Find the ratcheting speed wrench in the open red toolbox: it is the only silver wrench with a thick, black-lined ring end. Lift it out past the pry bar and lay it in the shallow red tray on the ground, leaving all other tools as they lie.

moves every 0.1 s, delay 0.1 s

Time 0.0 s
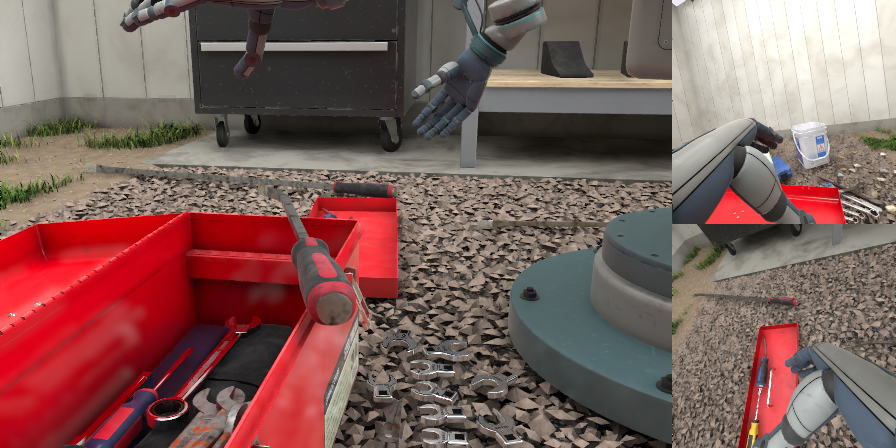C515 R537527540420555474514558580093t515490622i521603619m504605623r487605619l472601598e623421547 L465495416441571540581550532093t515510622i521397619m504395623r487394619l472398598e545409444

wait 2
Li501500500r500508502l500502501
Li502500500m501500500r500536501l501519507
Lm502500500r501558485l504543503
Li502500500r503562465l509561482
Lr504541461l509550468
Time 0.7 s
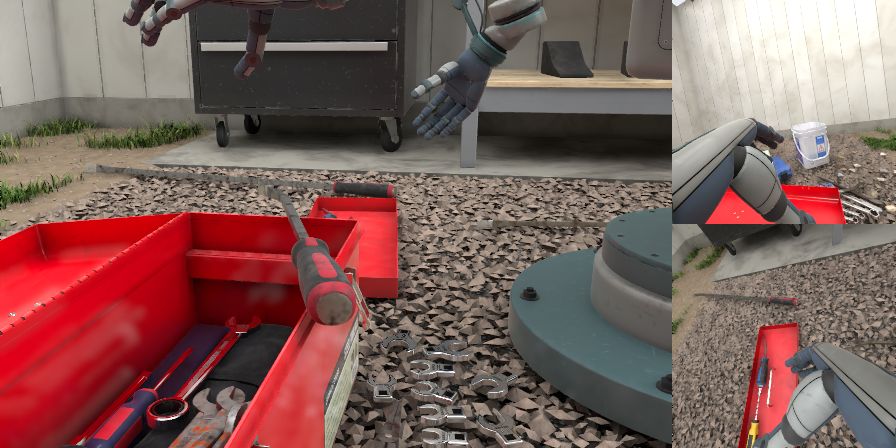C515 R537527540420555474514558580093t515490622i521603619m504605623r487605619l472601598e623421547 L465495416441571540581550532093t515510622i523397619m505395623r487428621l473417605e545409444

Lr503518471l507528470
Lr501503488l503508483
Lt500499500i500501500m500501500r500501495
R499500505 L500506496499501499500t500496501m500502501r500501496l501500497
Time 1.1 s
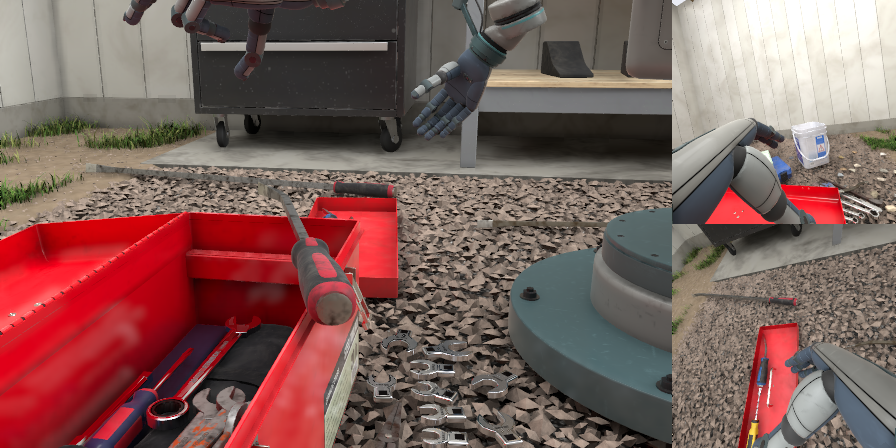C515 R537527540420555474514558580093t515490622i521603619m504605623r487605619l472601598e623421547 L465495416441571540581550532093t515510622i524397619m506395623r491468581l481467574e545409444

R499500513 L501515491498502496500t500490502i500504501m500505501r500502496l502501496
R498500521 L503525485495504493500t500493501i500502501m500503500r500501498l501500499
R497500526 L505532480493507491500t501478502i499509503m500511501r500501496l501501497
R497500528 L507535478492508489500t500501498i500501500m500502499r500499500l500499501
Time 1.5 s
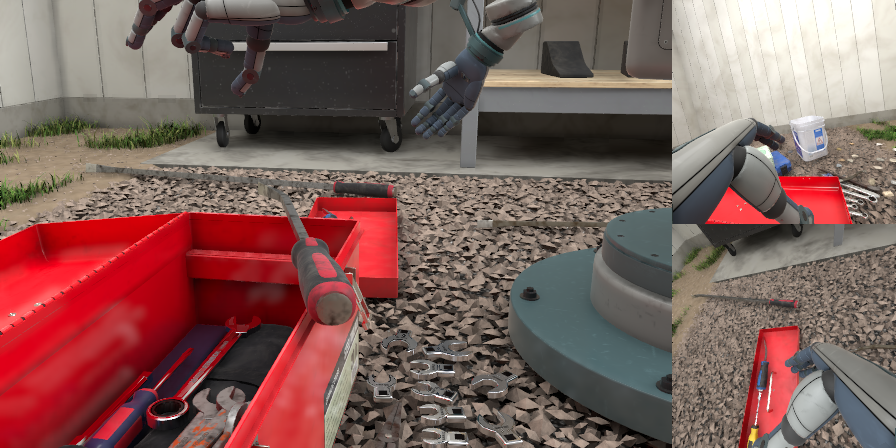C515 R536527545420555474514558580093t515490622i521603619m504605623r487605619l472601598e624422548 L466501412447575539585546527089t515503623i524400620m506399624r491469578l482468570e539411442

R497500529 L509534479492508488500t500503498i500502501m500502499
R497500526 L509531482491508488500m500496499l500499502
R497500523 L508531483491508487500t500493500i500507502m500505500r500501499l501500500
R498500516 L506532486491507487500t500496500i500505501r500501500l500500501
